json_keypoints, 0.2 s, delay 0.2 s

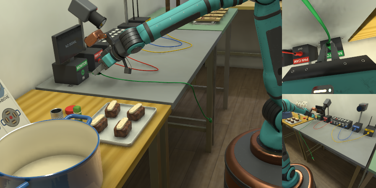R 609 616 912, 70 32 -63, -41 91 0, 13. Camera -571 1464 1439, 67 -62 -41, -70 -71 -6
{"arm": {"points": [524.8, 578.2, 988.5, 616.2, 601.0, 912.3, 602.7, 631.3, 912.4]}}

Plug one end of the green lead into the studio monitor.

{"arm": {"points": [529.4, 580.3, 986.4, 618.3, 609.4, 910.5, 610.0, 627.8, 910.6]}}
